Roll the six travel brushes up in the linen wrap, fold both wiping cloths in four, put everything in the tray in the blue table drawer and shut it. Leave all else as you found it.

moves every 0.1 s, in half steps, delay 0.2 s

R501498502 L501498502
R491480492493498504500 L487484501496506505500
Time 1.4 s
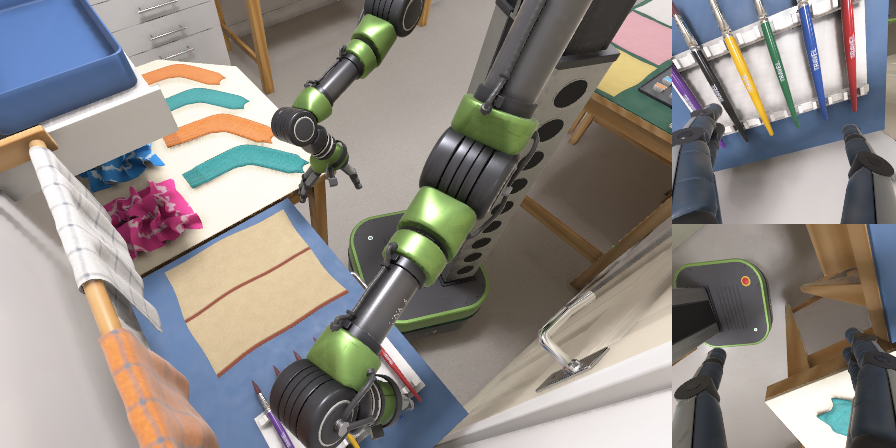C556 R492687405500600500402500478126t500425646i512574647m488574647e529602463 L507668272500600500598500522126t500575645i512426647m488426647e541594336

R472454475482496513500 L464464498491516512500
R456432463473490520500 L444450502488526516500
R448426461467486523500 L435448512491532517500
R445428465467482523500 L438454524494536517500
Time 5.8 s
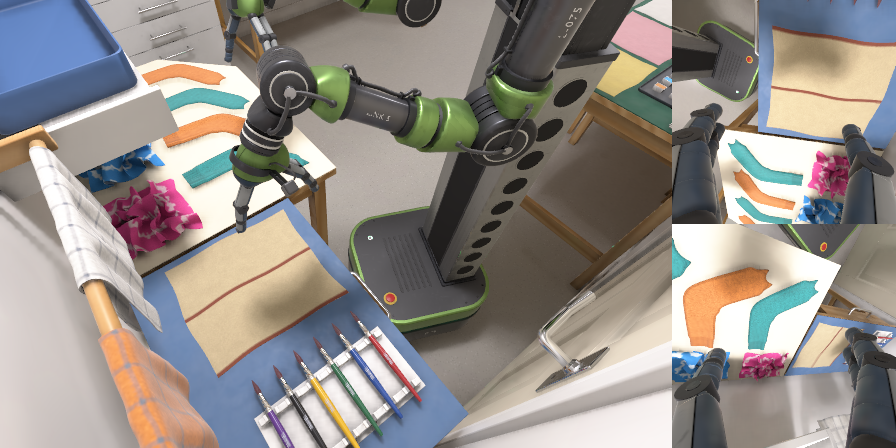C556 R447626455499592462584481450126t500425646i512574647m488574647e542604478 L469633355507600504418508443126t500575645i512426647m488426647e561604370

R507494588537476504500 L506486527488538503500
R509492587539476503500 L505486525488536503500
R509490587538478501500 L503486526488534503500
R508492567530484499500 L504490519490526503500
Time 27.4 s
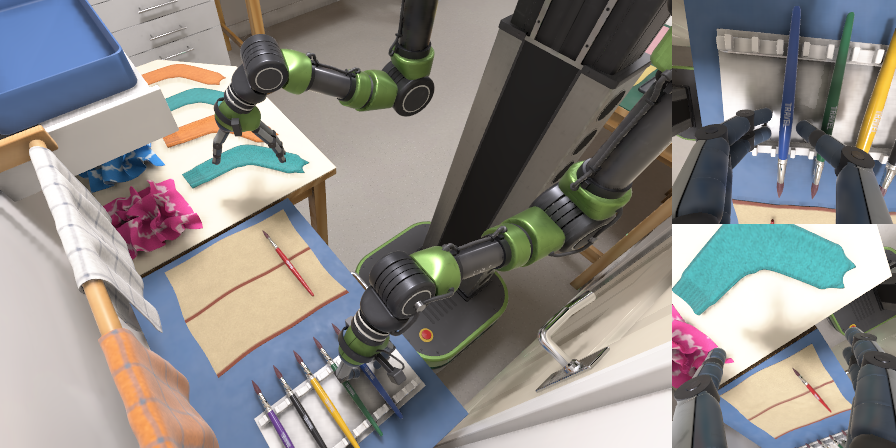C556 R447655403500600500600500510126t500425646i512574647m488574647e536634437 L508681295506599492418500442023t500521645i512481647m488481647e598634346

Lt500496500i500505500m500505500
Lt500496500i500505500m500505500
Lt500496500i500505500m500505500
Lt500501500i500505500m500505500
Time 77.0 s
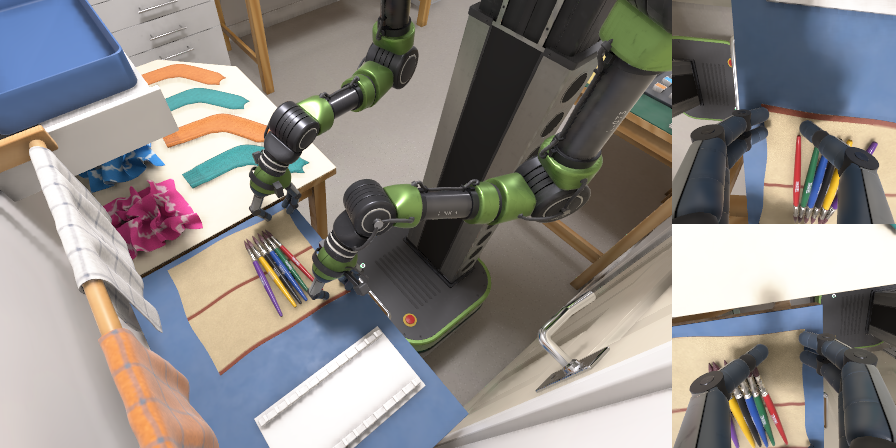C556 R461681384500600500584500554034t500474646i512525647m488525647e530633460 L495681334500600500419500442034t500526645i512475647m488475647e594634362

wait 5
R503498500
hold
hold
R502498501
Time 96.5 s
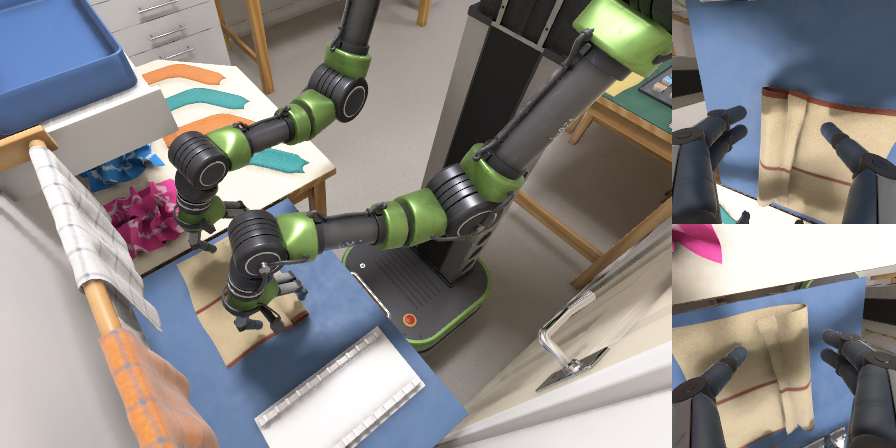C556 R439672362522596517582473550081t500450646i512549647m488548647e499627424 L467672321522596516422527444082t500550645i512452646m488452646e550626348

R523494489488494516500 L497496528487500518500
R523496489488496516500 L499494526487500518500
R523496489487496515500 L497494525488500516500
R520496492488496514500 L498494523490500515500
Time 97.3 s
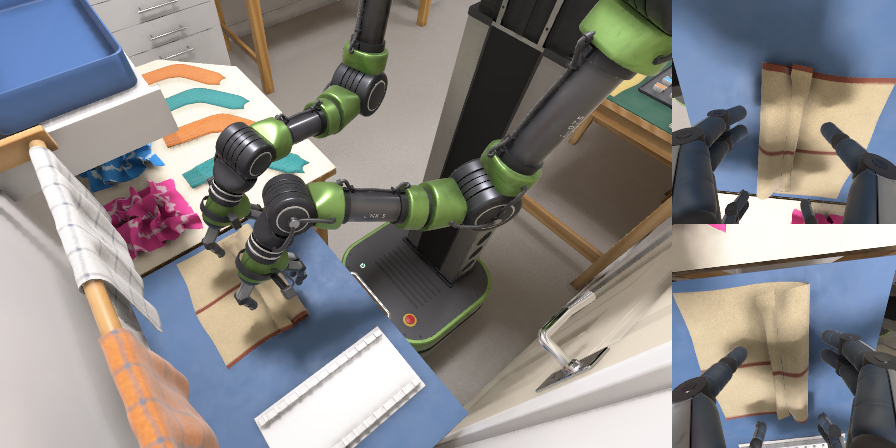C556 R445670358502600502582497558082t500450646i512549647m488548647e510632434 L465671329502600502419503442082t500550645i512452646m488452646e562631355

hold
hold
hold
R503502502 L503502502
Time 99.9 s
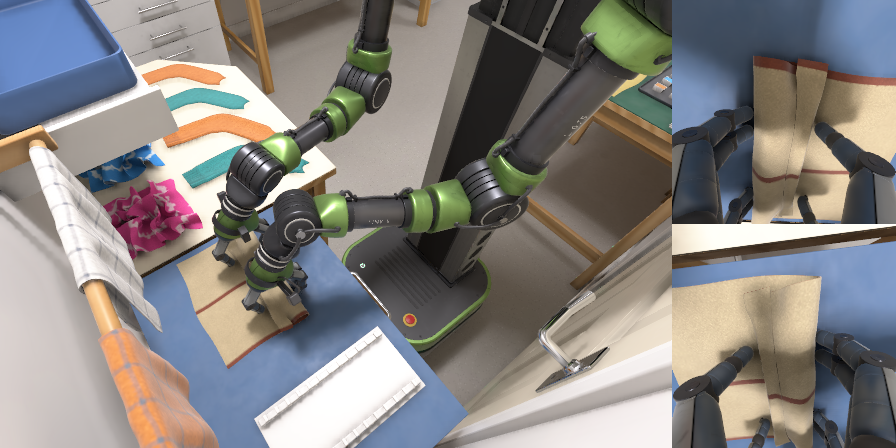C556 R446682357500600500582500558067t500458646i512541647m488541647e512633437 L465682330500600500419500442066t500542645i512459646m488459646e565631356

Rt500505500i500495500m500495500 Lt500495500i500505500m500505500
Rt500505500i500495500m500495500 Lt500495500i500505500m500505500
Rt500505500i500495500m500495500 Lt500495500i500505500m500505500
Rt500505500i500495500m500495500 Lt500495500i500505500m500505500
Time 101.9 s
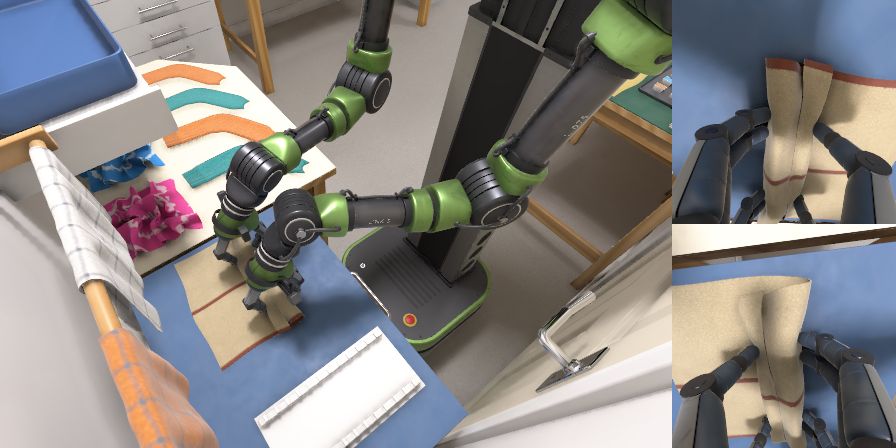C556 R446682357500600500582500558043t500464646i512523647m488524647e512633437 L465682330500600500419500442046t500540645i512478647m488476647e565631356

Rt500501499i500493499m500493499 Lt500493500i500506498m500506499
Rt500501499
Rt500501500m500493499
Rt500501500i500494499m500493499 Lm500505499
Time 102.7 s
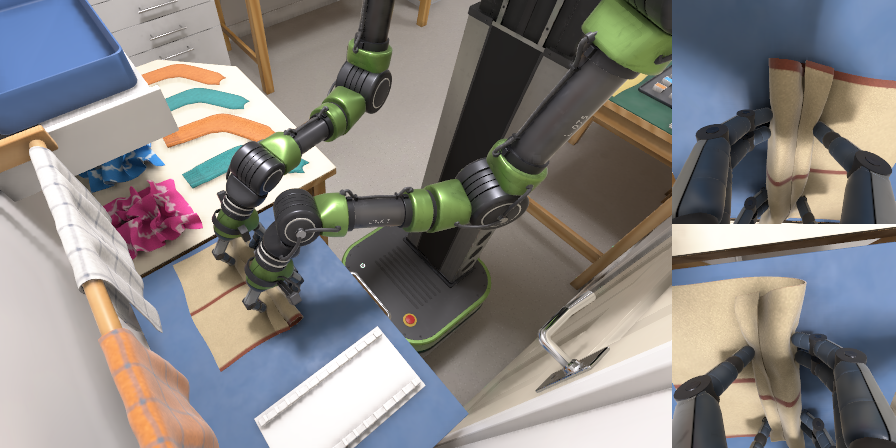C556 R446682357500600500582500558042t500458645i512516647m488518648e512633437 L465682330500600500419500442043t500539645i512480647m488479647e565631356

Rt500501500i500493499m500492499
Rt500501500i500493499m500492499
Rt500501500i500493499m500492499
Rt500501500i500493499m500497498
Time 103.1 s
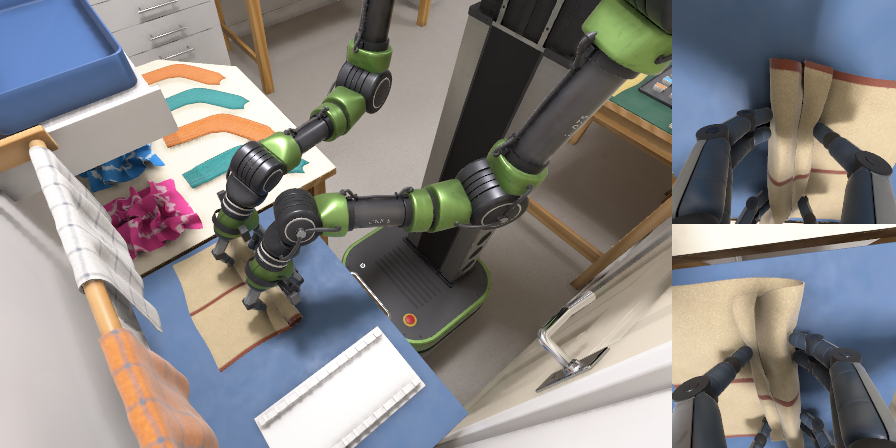C556 R446682357500600500582500558042t500456645i512513648m488516648e512633437 L465682330500600500419499442042t500539645i512480647m488479647e565631356

Rt500501500i500493499
Rt500503500i500496498m500495498
Rt500507500i500494497m500492498
Rt500511499i500491496m500490497
Rt500512499i500491496m500490497 Lt500494500
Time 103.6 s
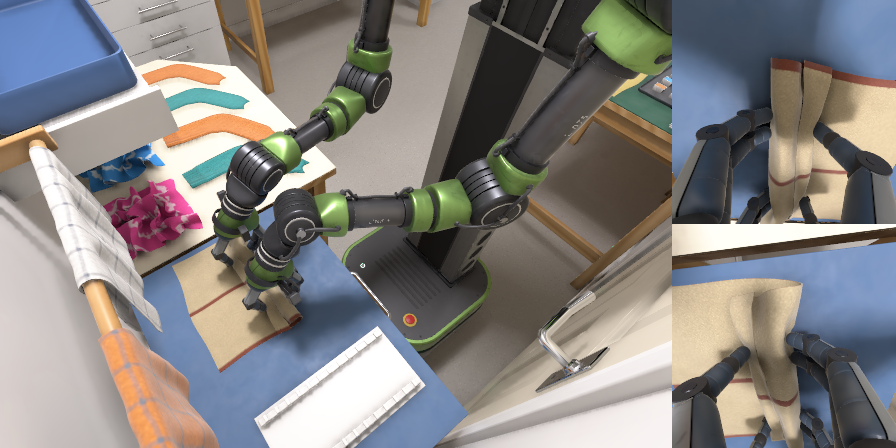C556 R446682357500600500582500558041t500454645i512511648m488513647e512633437 L465682330500600500419499442042t500539645i512480647m488479646e565631356

hold
Rt500507500i500495499 Li500505499m500503499
Rt500504500i500498500m500495499
hold
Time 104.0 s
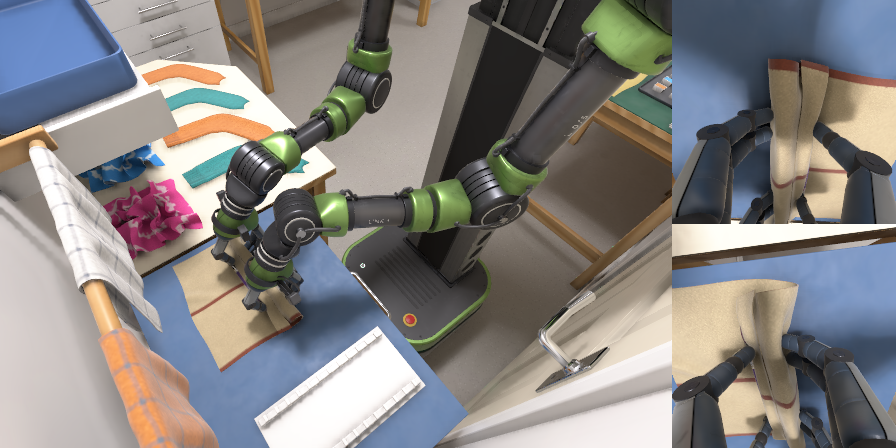C556 R446681357499600500582501558029t500460644i512503644m488508646e512633437 L465682330499600499419499442041t500539645i512481646m488481646e565631356

Rt500505500i500499500
hold
hold
R505506503503500495500 L503504502502500497500
R507504505505500493500 L505502503505500493500
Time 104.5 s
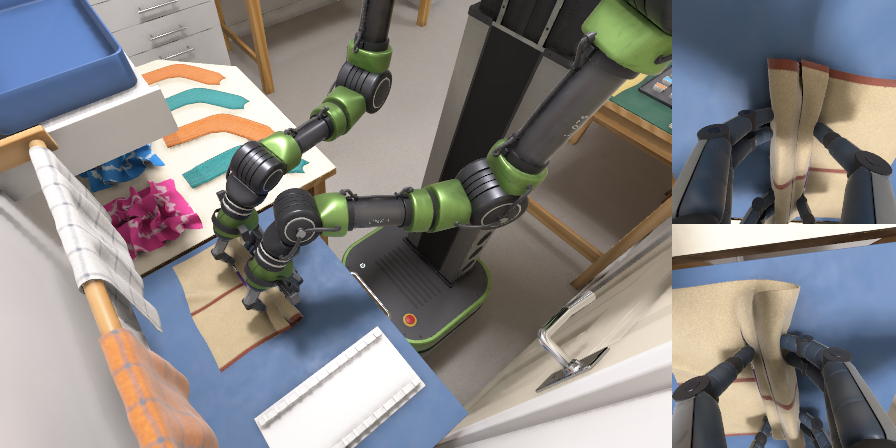C556 R446681357499600499582501558029t500459645i512503645m488508646e512633437 L465682330499600499419499442041t500539645i512481646m488481646e565631356

R508502506508500489500 L509500504508500489500
R511500505510500485500 L513498506510502485500
R514500508513502482500i500498500 L514498508512502484500i500504499
R515500510513502482500m500495499 L513498509513500482500t500494500i500504499m500502500
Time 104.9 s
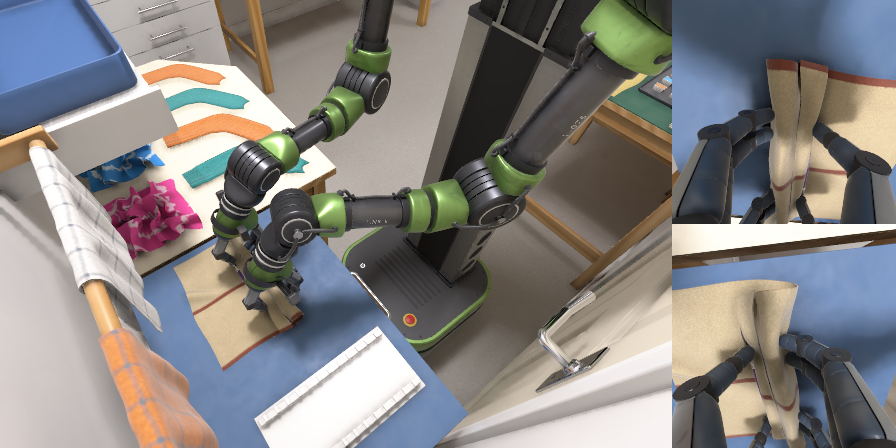C556 R447681358503600502581497558029t500460645i512503645m488507646e512633436 L466681331503600502419504441040t500538645i512481646m488482646e563631356

R515498510514502480500t500505500 L513496509513500482500i500504499m500502500
R513498509514500480500i500498500 L513496509513500482500t500495500i500504499m500503500
R513498509514500480500t500504500i500498500m500496499 L511496508513500482500t500495499i500504499m500503499
R513496509514502480500t500504500i500497499m500496499 L511492508513500482500t500496499i500504499m500504499
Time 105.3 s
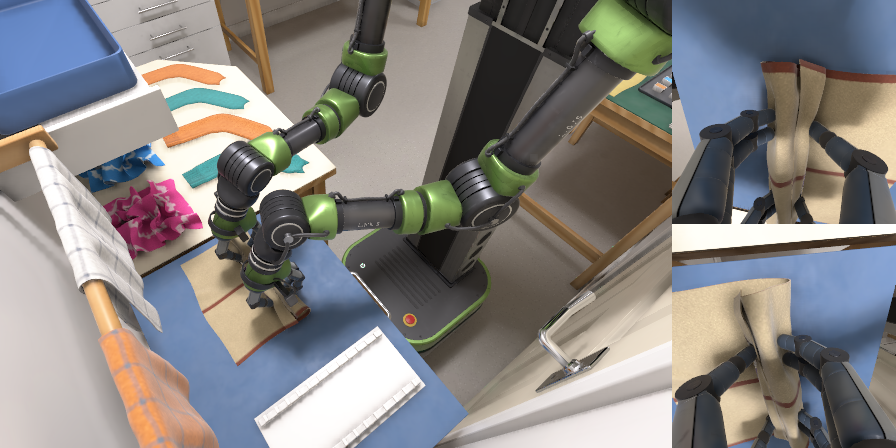C556 R449680359513599509581484556023t500463644i512501645m488504646e509632432 L468681332513599510420516442033t500534645i512484646m488483646e560630355

R513496509514502480500 L511490508513500482500i500504500
R511494508513502482500t500503500i500497499m500497499 L511492508513500482500t500497500m500503500
R511494508513500482500i500498500m500497500 L510492507513500482500i500503500
R511494508513500482500t500503500i500498500 L510494507513500482500t500497500i500503499m500502500
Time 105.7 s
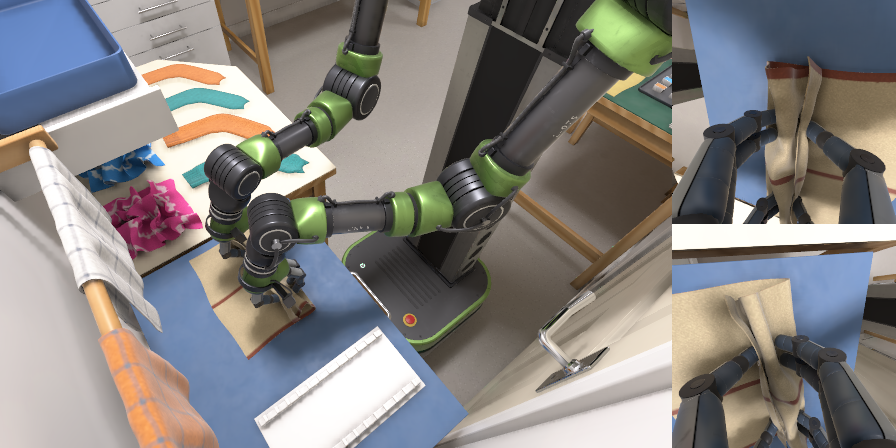C556 R451679361525595518579469554016t500467644i512498644m488501645e505630428 L470679334525595518423531445026t500530644i512488646m488487645e554628353

R510494507513502482500t500504500i500497500m500496499 L510492507512500484500t500497500i500503499m500503500
R511494505513502482500t500505499i500497499m500495498 L510494507512500484500t500496500i500503500m500503500
R511492505513502482500t500506499i500497499m500495498 L510492507512500484500t500496499i500504499m500504499
R510492507512500484500t500506499i500497499m500496499 L510494507513500482500t500495499i500505499m500504499
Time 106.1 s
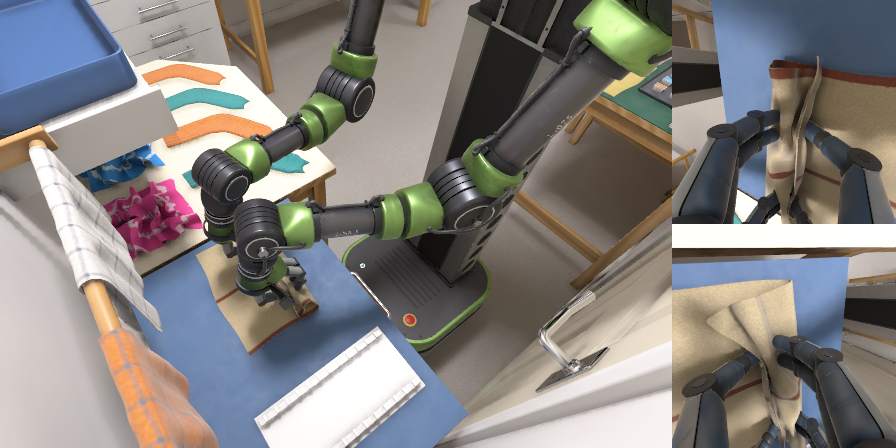C556 R453678362534591524575458551010t500470644i512496644m488498645e502629425 L472678335534591525426542447021t500527645i512490645m488489645e550626351

R510494507513500485500t500505499m500497499 L510494507513500482500t500495499i500505499m500504499
R510494507513500485500t500504499 L510494507513500482500
R509494504513502482500t500503500 L510494507512500484500t500496500i500503500m500503500
R508494506513502482500 L511494505512500484500i500503500m500504500
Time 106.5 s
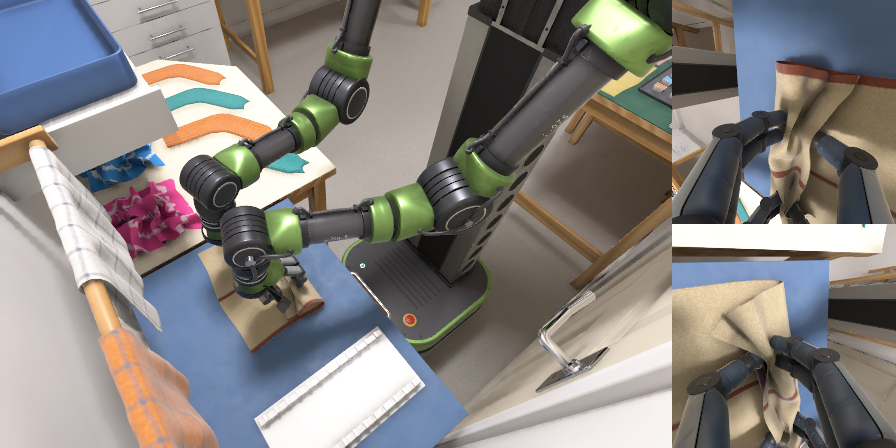C556 R455677363543584531571446546001t500476643i512493644m488494644e499626421 L474677336544584532432554451011t500522644i512495644m488494644e546624350

R508494506512502484500t500502500 L510494507512500484500t500497500i500503500
R510496507512500484500 L508494506512500484500t500496499i500504499m500504499
R511494505512500484500 L508496506512500484500t500496499i500504499m500504499
R511494505514500483500 L509496504512500484500t500496499i500504499
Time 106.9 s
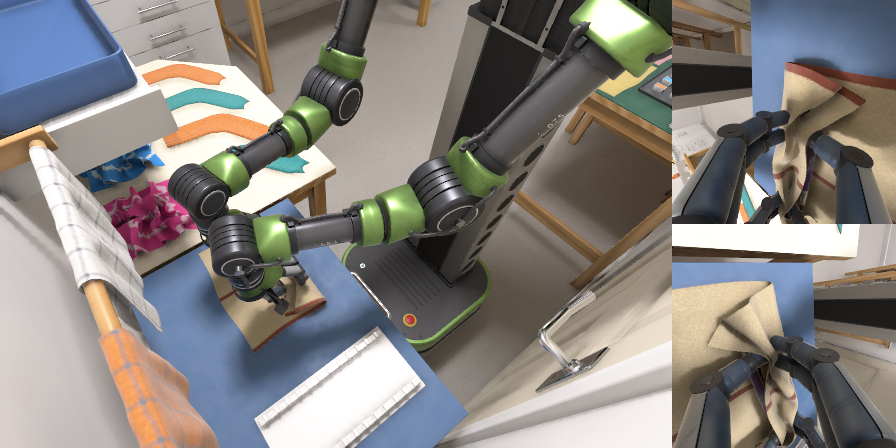C556 R456676364553577537565436541000t500478643i512493644m488494643e495624417 L475676338552576538438565455004t500518644i512498644m488497644e541622348

R509494504513502485500 L511496505513500482500m500503499
R508496506512502484500 L510496507512500484500t500499500i500501500m500501500
R508496506512500484500 L510496507512500484500m500501501
R508496506510500485500 L508496506510500485500i500502500
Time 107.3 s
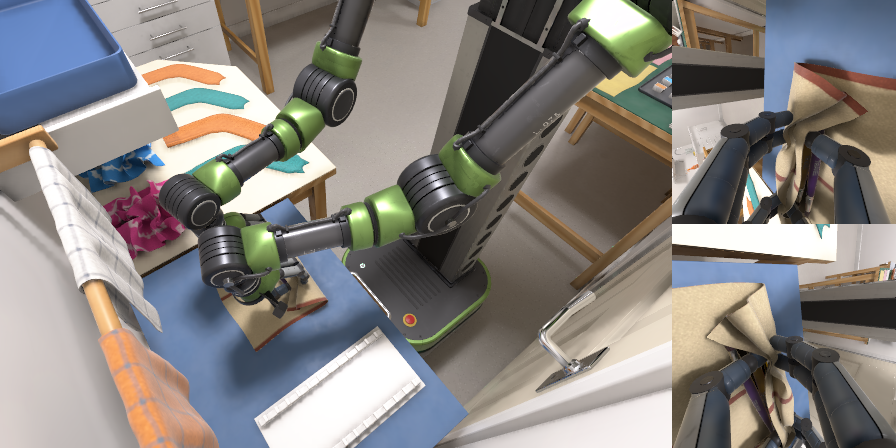C556 R458675365560567543558426535000t500478643i512493644m488494643e492621414 L477676339560567543446574461000t500515643i512501644m488500643e537618346

R507496505510500490500 L507496505508500489500t500498500m500502500
R505498503506500492500 L505496503506500492500t500496499i500504499m500503499
R503498502503500495500 Lm500503499
Lt500496499i500505498m500503499
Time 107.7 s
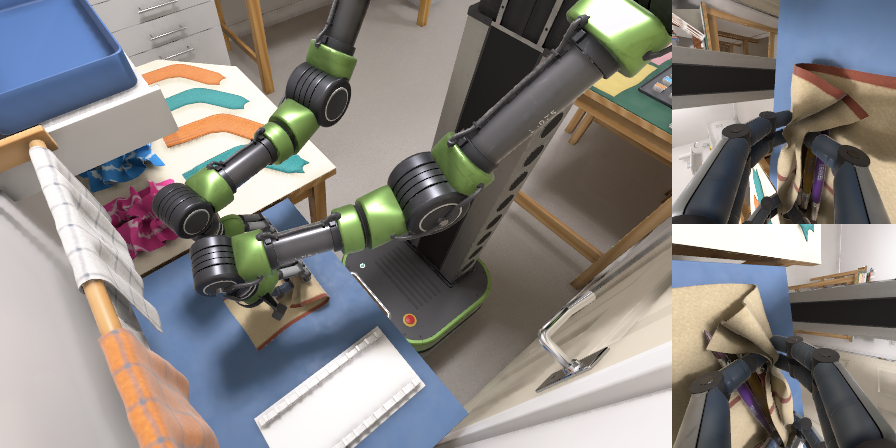C556 R459675366566559547551419530000t500478643i512493644m488494643e488619411 L478675340566559547452581466000t500515643i512501645m488501644e532615344

Lm500503499
Lt500495499
Lm500503499
Li500505498
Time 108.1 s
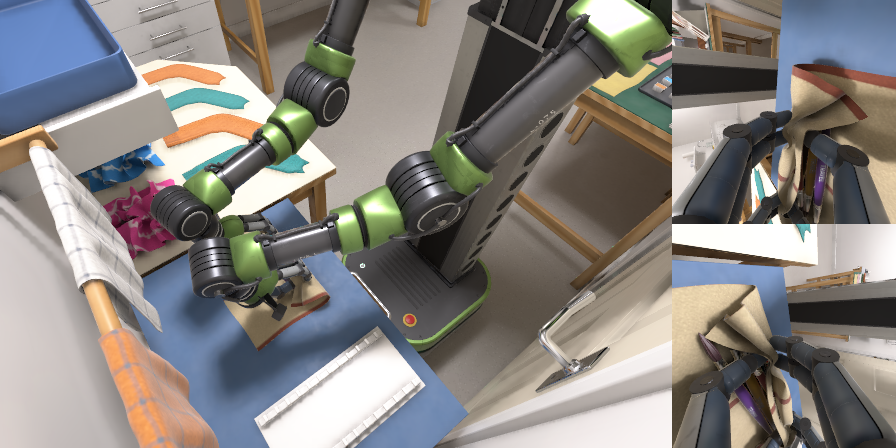C556 R459674366567557548550418529000t500478643i512493644m488494643e488618410 L478675340566558548453582466000t500515644i512502645m488502644e532614344

Lt500495498m500504499
Li500506498
hold
Lt500494498m500504498
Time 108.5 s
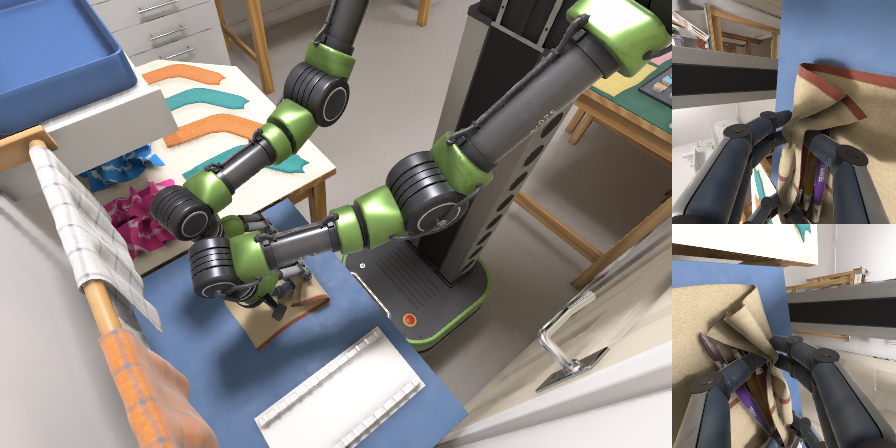C556 R459674366567557548550418529000t500478643i512493644m488494643e488618410 L478675340566558548453582466000t500515644i512502645m488503645e532614344

hold
R502498501499500502500 L500498500499500502500
R500498500497500505500 L498498499498500503500
R497496498494500508500 L497498498494500508500
R493496495492500511500 L495498497492500511500
R492494494490500515500 L492496494490500515500
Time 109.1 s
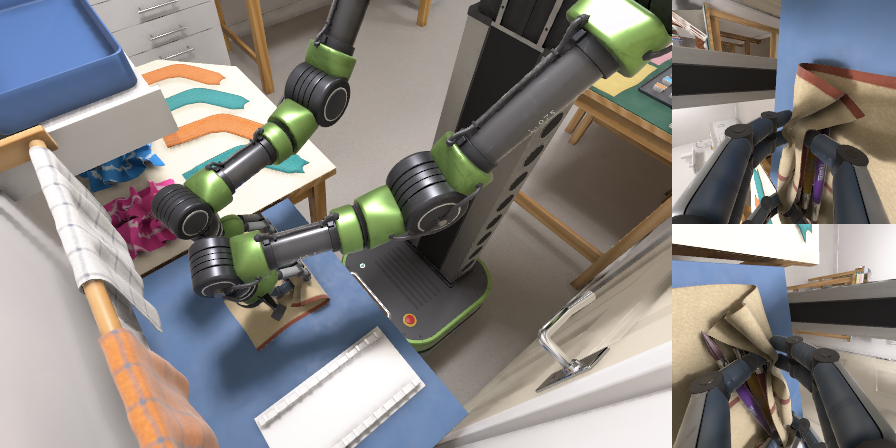C556 R459674366566559547551419530000t500478643i512493644m488494643e488618410 L478675339566559547452581466000t500515644i512502646m488503645e532615344

R492496494488500516500 L492496494488500516500
R492494494488500516500 L490496493488500516500
R490494493490500515500 L493496493490500515500
R493496495492500511500 L495496494492500511500
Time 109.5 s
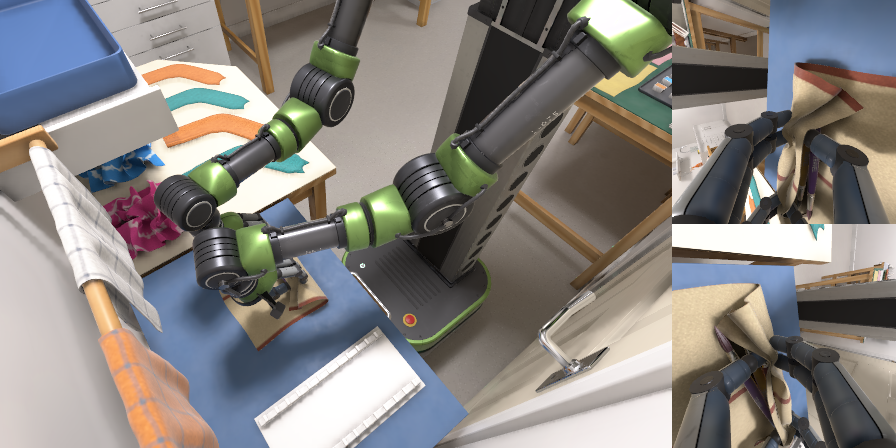C556 R457674365560568543558426535000t500478643i512493644m488494643e490620412 L476675338560568543445574460000t500515644i512502646m488503645e535617345

R495498497495500511500 L495498497493500510500
hold
L500500500
hold
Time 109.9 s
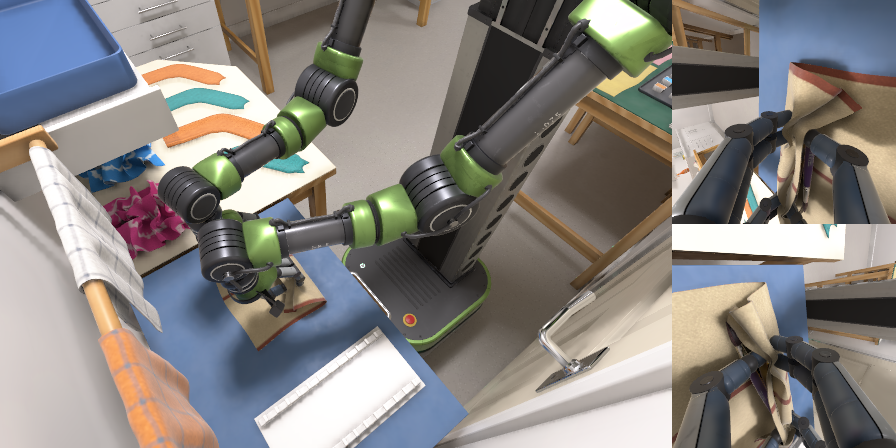C556 R456674363555574539563433538000t500478643i512493644m488494643e492622414 L474675337555574539440567457000t500515644i512502646m488503645e538619346

hold
hold
R500498500499500502500i500501500m500501500 L500498497498500503500t500494498i500504498m500502499
R497498498497500505500t500500501i500510502m500510502 L498498496497500505500t500499500i500494500m500493501
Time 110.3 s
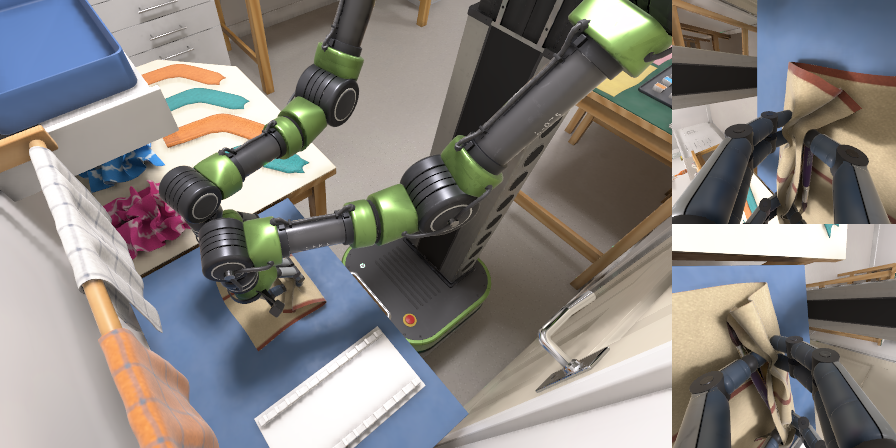C556 R456674363554574539564433539000t500478643i512493644m488494643e493622415 L474675337554574539440567457000t500515644i512502646m488503645e538619346

R492498494493500510500t500499502i500523503m500520503 L493498493493500510500t500505501i500482501m500481502
R489500492491500513500i500526503m500525503 L489498492492500511500t500509501i500478501m500477501
R485500490490500515500i500521501m500521501 L487498491490500515500i500480501m500481501
R485500490488500516500 L485500490488500516500t500505501
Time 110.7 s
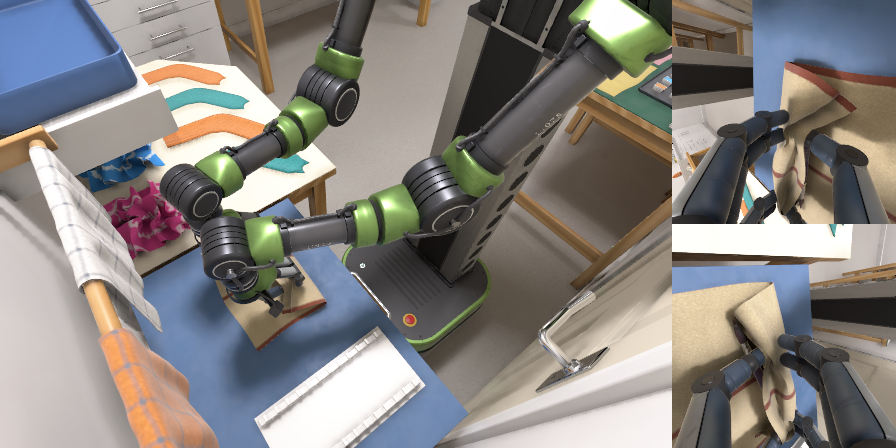C556 R454674363551577537566437540012t500477645i512506646m488506646e493623415 L473675336552577537437563455007t500517644i512493646m488493646e539620347

R483500490488500516500i500505500m500506500 L486500488488500516500i500495500
R483500490487500518500 L485500487487502518500
R483500490488500516500 L486498485487500518500
R483500490487500518500 L486498485487500518500
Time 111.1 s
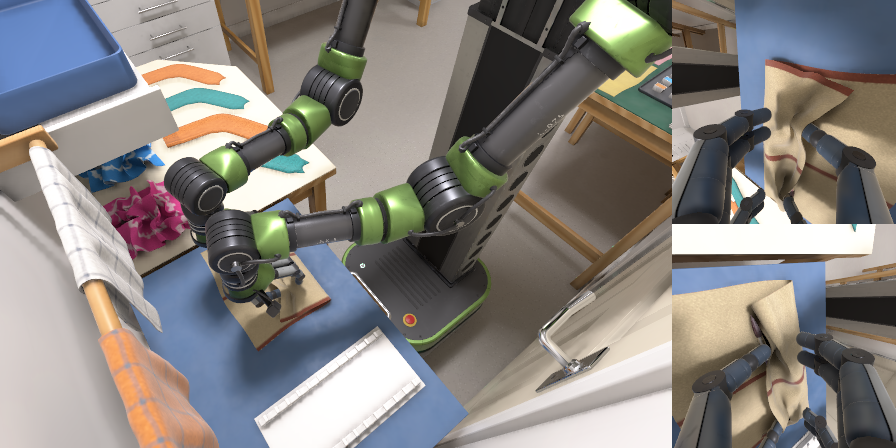C556 R450674360542585531572448545028t500477645i512522646m488522646e495624417 L470675333543585530431552450029t500524646i512478646m488478647e542622348

R481498492488500516500 L487498484488500516500
R480498493488500516500 L487496484488500516500
R479496495488500516500 L488494482490500515500
R479494495488500516500 L490494480490500515500
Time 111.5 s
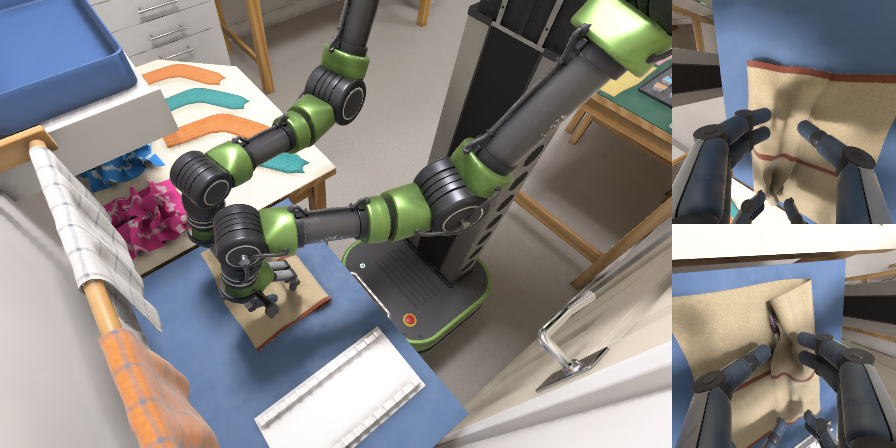C556 R447674358534591525577458548029t500477645i512522647m488522646e497625419 L467675330534591524426542447029t500524646i512478646m488478647e544623349

R481492496490500515500 L490494480490500515500
R481494496491500513500 L491492481490500515500
R481494496491500513500 L492492480490500515500
R480494498490500515500 L492494480491500513500
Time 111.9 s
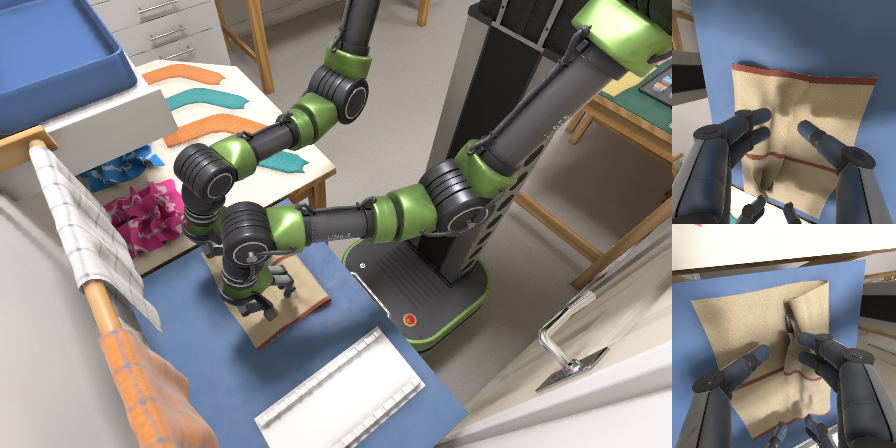C556 R442674357525595518581470551029t500477645i512522647m488522646e498627422 L464674326525595518423530444029t500524646i512478646m488478647e547625349

R480494498490500515500 L492494480491500513500
R478494499491500513500 L492494480491500513500
R478496499491500513500 L493496478491500513500
R477498501491500513500 L493496478491500513500
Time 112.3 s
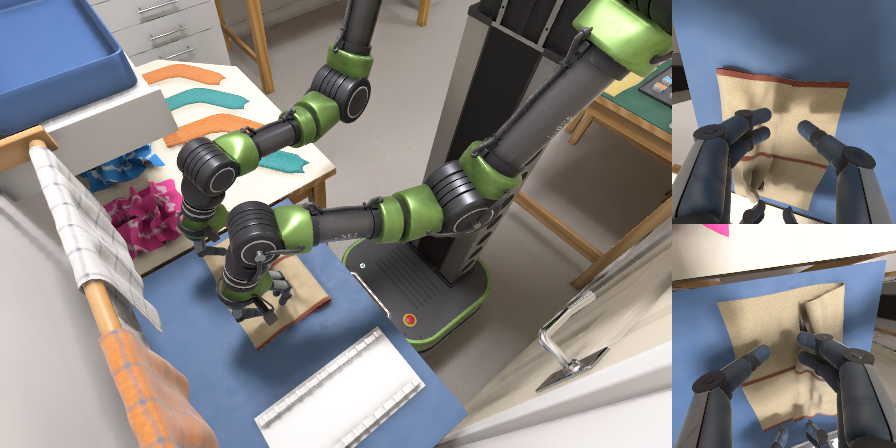C556 R439673356517598512582479552029t500477645i512522647m488522646e499627423 L463673322518598513421522443029t500524646i512478646m488478647e549626349

R479498502491500513500 L495498477491500513500
R479496502492500511500 L496498478492500511500
R479498502492500511500 L496498478492500511500
R478498504494500513500 L496498478492500511500
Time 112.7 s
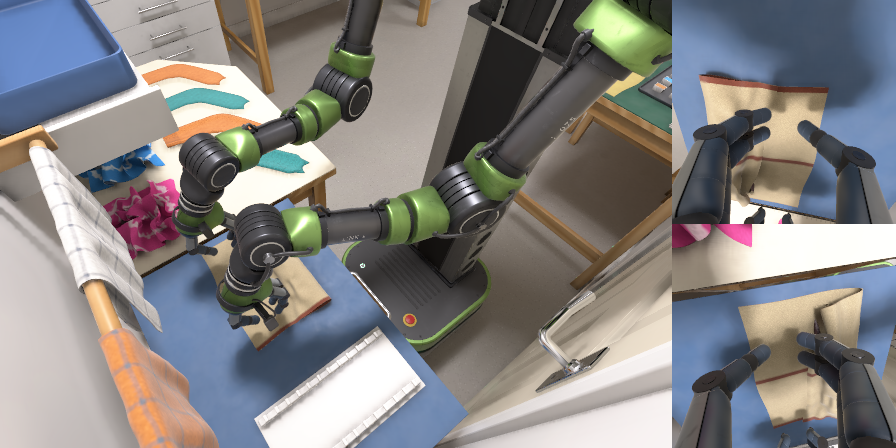C556 R434673356510599507584488553029t500477645i512522647m488522646e500628425 L461673318510599507419512442029t500524646i512478646m488478647e551627350

R478500504495500511500 L496500478492500511500
R479498505493500510500 L498500479493500510500
R485498504494500508500 L499498484494500508500
R489498502495500507500 L498498489
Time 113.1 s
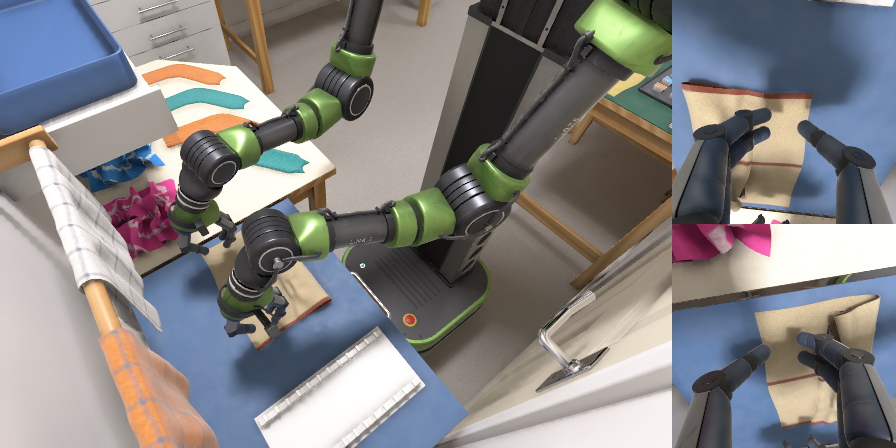C556 R430673356503600503584496554029t500477645i512522647m488522646e501629427 L460673314503600502419504442029t500524646i512478646m488478647e554628350

L499498494498500503500
hold
hold
hold
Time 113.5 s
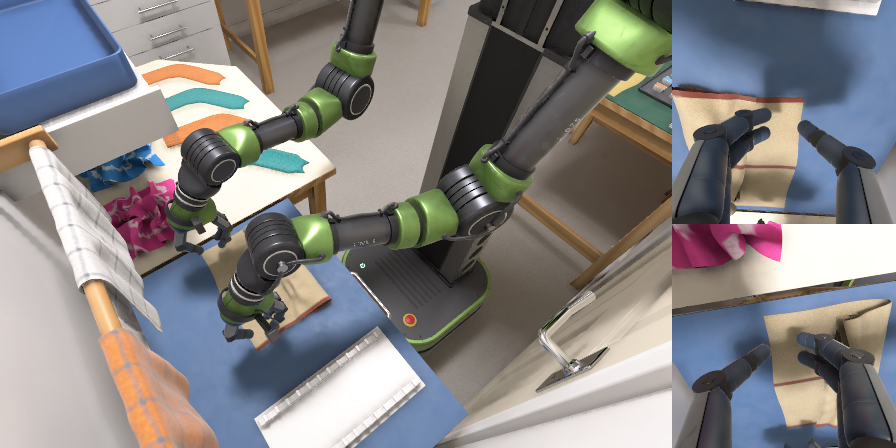C556 R427673356500600500584500554029t500477645i512522647m488522646e502629428 L459673312500600500419500442029t500524646i512478646m488478647e555628350

R500502503 L502502501
R500506503 L502504501
R499512504 L502510501
R499516504 L502516501
R498520506 L503522500
R500524507 L503526500
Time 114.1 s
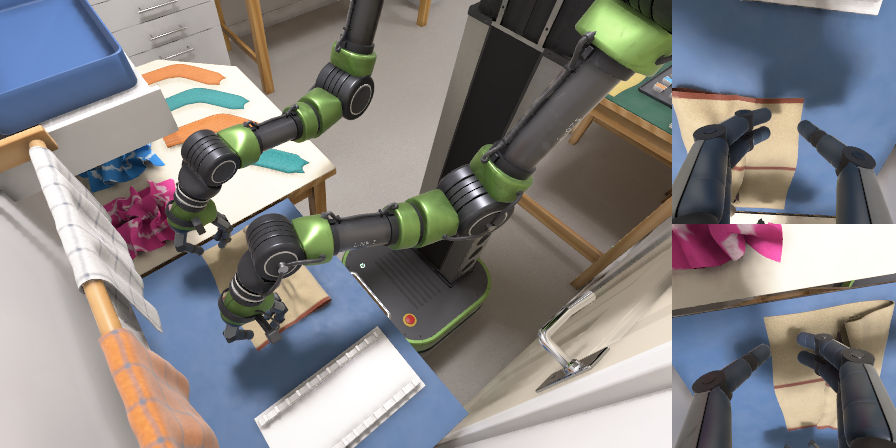C556 R427674357500600500584500554029t500477645i512522647m488522646e502629428 L459674312500600500419500442029t500524646i512478646m488478647e555628350

R499528509 L503526500
R497528508 L503526502
R498524506 L503524502
R498520506 L502520501
